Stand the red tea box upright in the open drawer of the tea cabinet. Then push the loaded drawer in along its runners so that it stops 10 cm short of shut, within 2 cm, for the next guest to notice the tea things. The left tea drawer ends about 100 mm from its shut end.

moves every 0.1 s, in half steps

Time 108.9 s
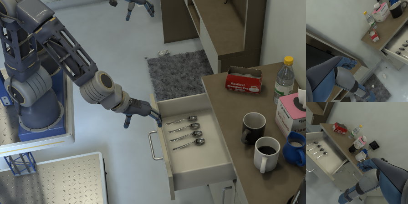C545 R470741466500600500599500517081t513490603i518589604m503590605r489590602e394641492 L464738604500600500401500483081t513510603i518411604m503411605r489410602e380640578

R497498500 L497498500
L515504493499498499500
L541512481499496499500
L561518472496490496500
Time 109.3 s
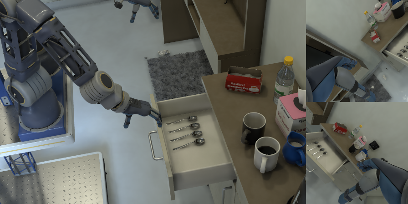C545 R469741466500600500599500517081t513490603i518589604m503590605r489590602e394641492 L470740601501600499402500481081t513510603i518411604m503411605r489410602e384641579

L573520468491480492500
L576522468487474487500
L569520470486472486500
L562518474486470486500
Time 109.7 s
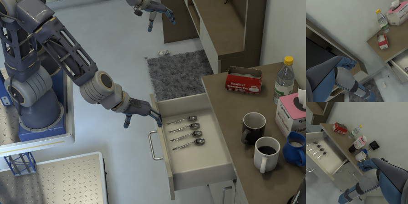C545 R469741466500600500599500517081t513490603i518589604m503590605r489590602e394641492 L487745595510599490408506461081t513510603i518411604m503411605r489410602e397645579

L562516471487472487500
L563516472486472486500
L562518474486470486500
L561518475486470486500
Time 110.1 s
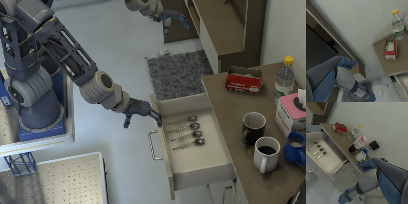C545 R469741466500600500599500517081t513490603i518589604m503590605r489590602e394641492 L501750588523596483420509441081t513510603i518411604m503411605r489410602e409650577

L562518471487470487500
L562518471487470487500
L562518471486472486500e549536490
L561518472486472486500e549540492
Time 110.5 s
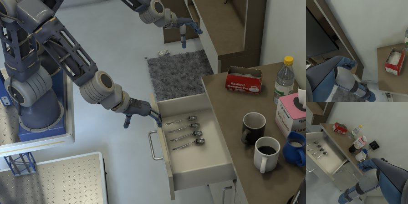C545 R469741466500600500599500517081t513490603i518589604m503590605r489590602e394641492 L516754582536591480436508423081t513510603i518411604m503411605r489410602e420658573

L561520472486470486500
L562520471486470486500
L561522472487470487500
L563528472487472487500
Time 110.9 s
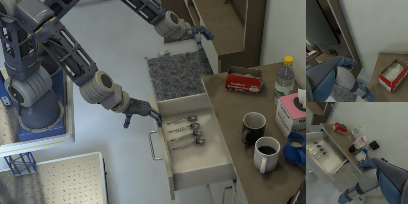C545 R469741466500600500599500517081t513490603i518589604m503590605r489590602e394641492 L530759576549585480456504410081t513510603i518411604m503411605r489410602e431668569

L569534470487472487500
L572538469489478489500
L569542470493486493500
L556540477
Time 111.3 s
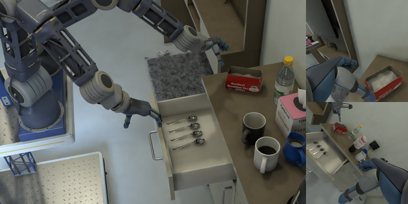C545 R469741466500600500599500517081t513490603i518589604m503590605r489590602e394641492 L546768569557580482470500405081t513510603i518411604m503411605r489410602e442684565

L544534484500498497500
L527520490
L510508496
hold
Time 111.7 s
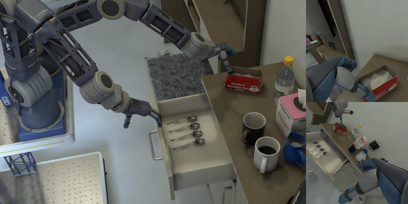C545 R469741466500600500599500517081t513490603i518589604m503590605r489590602e393641492 L552773567558580482470500405081t513510603i518411604m503411605r489410602e447694564

hold
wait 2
L497496500
L497494500
hold
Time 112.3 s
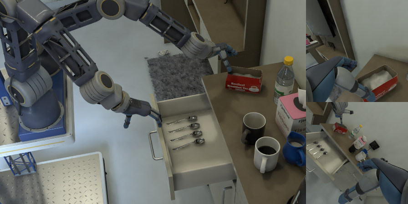C545 R469741466500600500599500517081t513490603i518589604m503590605r489590602e394641492 L551772567558580482470500405081t513510603i518411604m503411605r489410602e447694564

hold
L499502501
L507526499
L515552493
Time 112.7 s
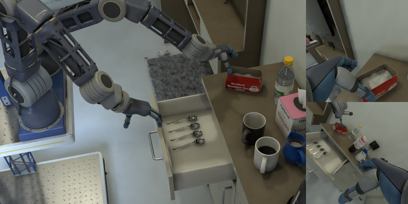C545 R469741466500600500599500517081t513490603i518589604m503590605r489590602e394641492 L553776567558580482470500405081t513510603i518411604m503411605r489410602e448696564

L521566490
L523564491
L520552494
L513536496
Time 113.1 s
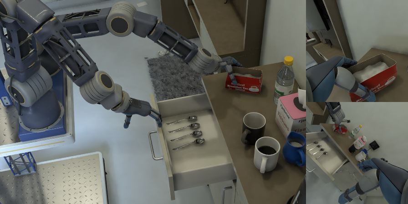C545 R469741466500600500599500517081t513490603i518589604m503590605r489590602e394641492 L558789565557580482470500405081t513510603i518411604m503411605r489410602e452711563

L506518497
hold
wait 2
Lm500505500r500505500
hold
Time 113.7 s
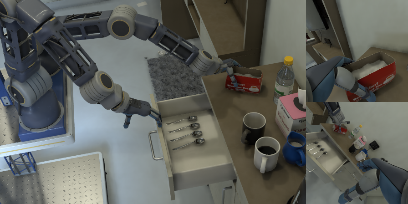C545 R469741466500600500599500517081t513490603i518589604m503590605r489590602e394641492 L558791565558580482470500405081t513511603i518411604m503412605r489411602e452714562

Lm500505500r500505500
Lm500505500r500505500
Lm500505500r500505500
Lm500505500r500505500
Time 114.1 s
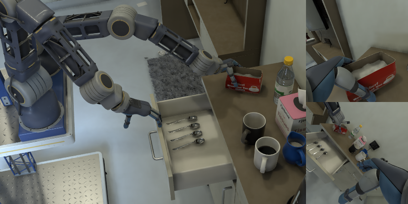C545 R469741466500600500599500517081t513490603i518589604m503590605r489590602e394641492 L558791565558580482470500405081t513511603i518411604m503419605r490418602e452714562

Lm500505500r500505500
Lm500505500r500505500
Lm500505500r500505500
Lm500505500r500505500
Lt500492502i500504501m500502500r500499500
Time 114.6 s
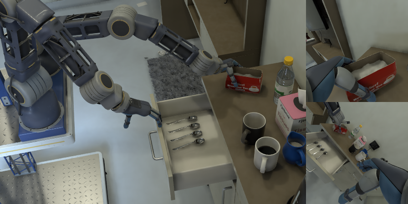C545 R469741466500600500599500517081t513490603i518589604m503590605r489590602e394641492 L558791565558580482470500405081t513511603i518411604m504424605r490424602e452714562

Lt500477504i500512503m500505499r500497500
Lt501464503i499519504m500509499r500498500
Lt500466501i499518503m500513499r500503500
L499500501t500470499i499520501m500519497r500505500
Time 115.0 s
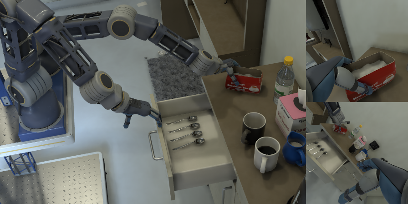C545 R469741466500600500599500517081t513490603i518589604m503590605r489590602e394641492 L558791565558580482470501405064t513498606i518418606m503425605r490423602e452714562

Lt501470499i499522502r500506500
L497490500i499517501r500506500
L497470500i500512501r500506500
L492450503
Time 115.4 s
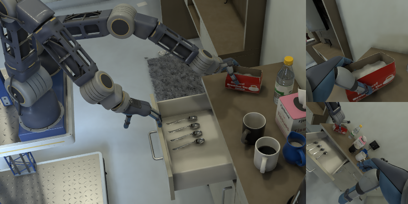C545 R469741466500600500599500517081t513490603i518589604m503590605r489590602e394641492 L558789565558580482470501405060t513498606i517424607m503426606r489425602e452712562

L483442506
L484454504
L492476503
hold
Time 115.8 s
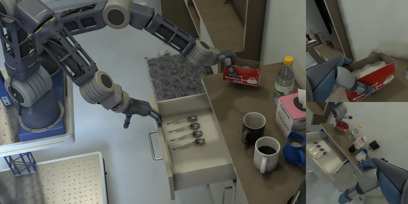C545 R469741466500600500599500517081t513490603i518589604m503590605r489590602e394641492 L556780565558580482470500405060t513498606i518424607m503426606r489425602e450703564

hold
Lt500470499
L489498486500504500500
L471496461500510500500
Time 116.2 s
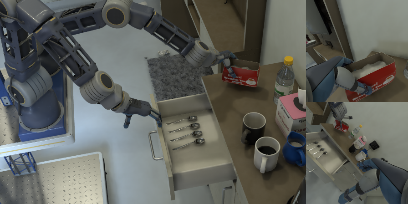C545 R469741466500600500599500517081t513490603i518589604m503590605r489590602e394641492 L554780563557580481468500405060t512498606i518424607m503426606r489425602e450702563

L463494444499520499500
L463494444499530499500
L464496451500536500500
L467496454500536500500
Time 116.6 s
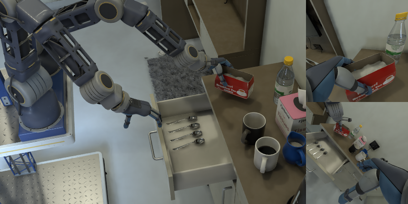C545 R469741466500600500599500517081t513490603i518589604m503590605r489590602e394641492 L546780551551580468447500415060t512498606i518424607m503426606r489425602e446693559

L467496457500536500500
L467496454500538500500
L468496455500538500500
L470496456500538500500
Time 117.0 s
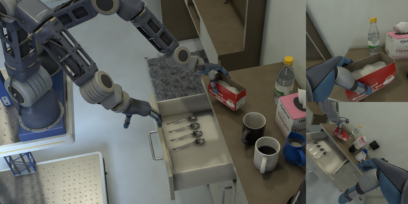C545 R469741466500600500599500517081t513490603i518589604m503590605r489590602e394641492 L539779540540580455425500434060t512498606i518424607m503426606r489425602e444688562

L470494454500538500500
L470494454500538500500
L468494455500538500500
L468496455500538500500
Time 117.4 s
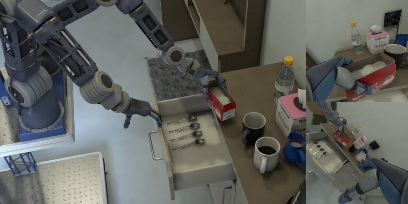C545 R469741466500600500599500517081t513490603i518589604m503590605r489590602e394641492 L532779530525580446409501458060t512498606i518424607m503426606r489425602e444686572

L468496452497538500500
L468496452497536500500
L464500445500532500500
L453508428500528500500
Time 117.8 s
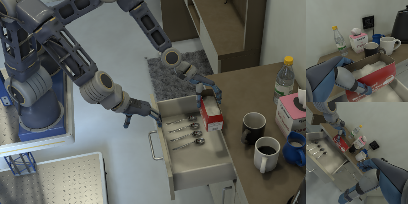C545 R469741466500600500599500517081t513490603i518589604m503590605r489590602e394641492 L524779517510580441401500483060t512498606i518424607m503426606r489425602e444689579

L450528423500518500500
L455556434499508499500t500471499i499512501m502517497r501506500
L467580451
L483596475
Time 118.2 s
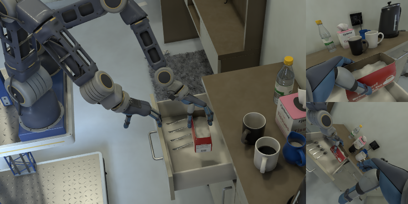C545 R469741466500600500599500517081t513490603i518589604m503590605r489590602e394641492 L516794504507580440401500489060t512498606i518424607m504426606r489425602e448697574

L493602490
L497602500
L497592500
L497582503
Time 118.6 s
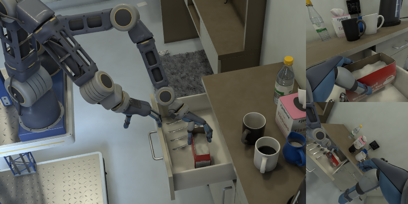C545 R469741466500600500599500517081t513490603i518589604m503590605r489590602e394641492 L515816504507580440401500489060t512498606i518424607m504426606r490425602e453717574

L499568501
L499558501
L497546500t501472499m500517497
L497534500
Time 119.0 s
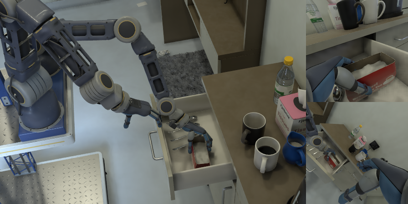C545 R469741466500600500599500517081t513490603i518589604m503590605r489590602e394641492 L515828504507580440401500489060t512498606i517424607m503426606r490425602e454731574

L499518501
L499506501
hold
hold
R493524516500496500500 Lt500485501i499505500m500508499r500503500
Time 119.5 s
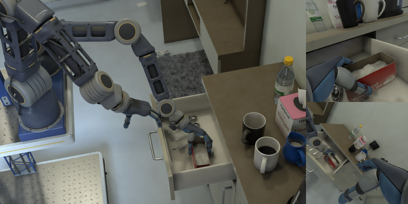C545 R469741466500600500599500517081t513490603i518589604m503590605r489590602e394641492 L515829504508580440401501489060t513498606i517425607m503426606r490426602e454733574

R486552534500492500500 L497500500t500499500i500499500m500500501r500499500
R484568545500482500500 L497482500t500502500i500497500m500498500r500498500
R481574548500472500500 L499456501t500503500i500496500m500496500r500496500
R481576548500466500500 L499426501t500505499i500496499m500487499r500487500
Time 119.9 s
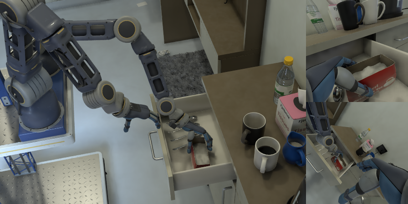C545 R466756475499600500595501530081t513490603i518589604m503590605r489590602e401643487 L515825504507580440401501489067t513502606i518421607m503424606r490423602e454729574

R481576548499464499500 L499406501t500507498i500493498m500485499r500489500e496416504
R482574550500464497500 L497396506t500507498i500493498m500490499r500492500e489406509
R482574550501464499500 L495394514i500493498r500496500e483404512
R481574548500464500500 L492400534i500495498e478410529
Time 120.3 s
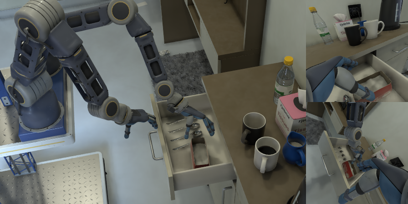C545 R463773486500600500584500555081t513490603i518589604m503590605r489590602e414651479 L515804505507580440401501489081t513509604i518414605m503410605r489411603e452708576

R481572545500466500500 L488412550i500497499e474420544
R486556537500472500500 L489440551t500501500e478448546
R490540524500480500500e558532532 L491466544e483472540
R492534520500484500500e573530585 L491478541e486482537
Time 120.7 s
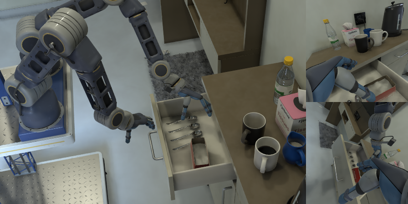C545 R460786494500600500570500571081t513490603i518589604m503590605r489590602e428660478 L513790516507580440401501489081t513510603i518412604m503410605r489410603e447696585

R492532520500486500500e579538611 L492480540e486484534
R492534517500488500500e581556624 L491480541e485484536
R493542516499488499500e584582638 L491478547e482484541
R496548513499488499500e575604635 L489480551e481486545
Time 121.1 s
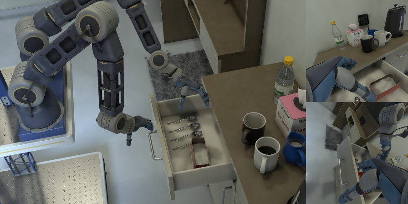C545 R459794498500600501563500578081t513490603i518589604m503590605r489590602e446673505 L511786525507580440401501489081t513510603i518411604m503410605r489410603e443692593

R494550511499490499500e559612617 L488480552e479488547
R496556510499492499500e548618594 L487476560e474486553
R497570506e540626570 L485470575e465484564
R497574500e530616544 L484472582e458486568
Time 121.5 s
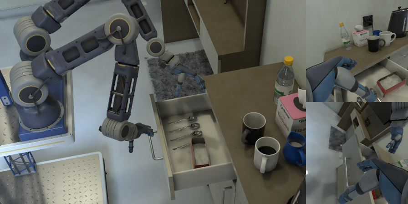C545 R458808500500600500558500581081t513490603i518589604m503590605r489590602e458699526 L509781539507580440401501489081t513510603i518411604m503410605r489410603e437688605

R497562500e519590524 L485474572e460488558
R497542500e510556513 L489480551e472492540
R497518500e504526504 L493490524e487498519
Le499502504
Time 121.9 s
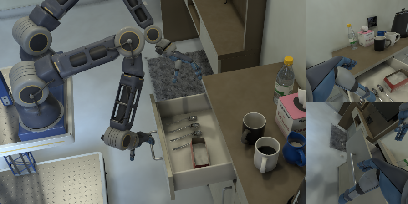C545 R458818499500600500558500581081t513490603i518589604m503590605r489590602e460712529 L507777551507580440401501489081t513510603i518411604m503410605r489410603e431686614

hold
hold
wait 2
L500498497
hold
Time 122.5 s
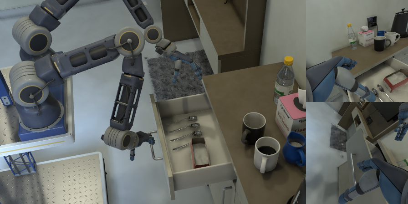C545 R458818500500600500558500581081t513490603i518589604m503590605r489590602e460712529 L507777551507580440401501489081t513510603i518411604m503410605r489410603e431686614

hold
R497496500
hold
R500498500
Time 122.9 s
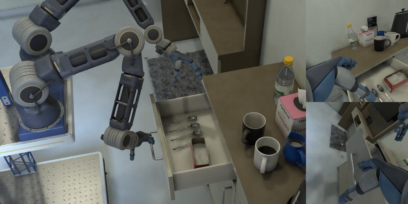C545 R458817499500600500558500581081t513490603i518589604m503590605r489590602e460712529 L507777551507580440401500489081t513510603i518411604m503410605r489410603e431686614

R513500501
R527498504
R538498507
R548498508
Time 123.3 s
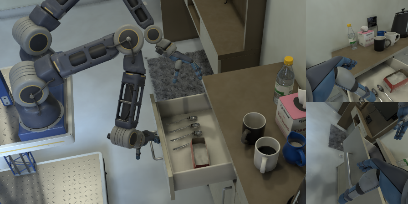C545 R465817501500600500558500581081t513490603i518589604m503590605r491588603e460711530 L507777551507580440401500489081t513510603i518411604m503410605r489410603e431686614

R561498509
R571498511r498503499
R575498512500500500500
R575498512r497503499e499504507
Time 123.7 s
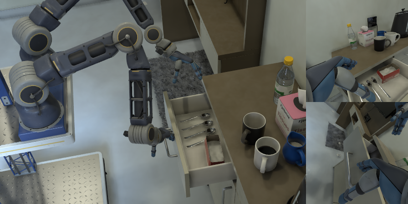C545 R480817503500600500558500582081t513490603i518589604m503590605r491588603e459709531 L507777551507580440401500489081t513510603i518411604m503410605r489410603e431686614

R574498510r497503499e500508506
R571496511r496504499e501506499
R564496509e501506499
R554496508
